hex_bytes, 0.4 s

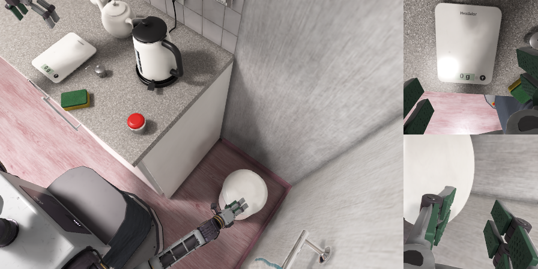R 196 1305 189, 71 44 55, 49 -87 5, 50. L -555 645 713, 0 100 0, 95 0 -30, 112. Camera 1765, 1 92 40, 100 -1 0

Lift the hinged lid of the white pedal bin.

80F46E57B98F8725288CD7FC7FF7FF800800800000
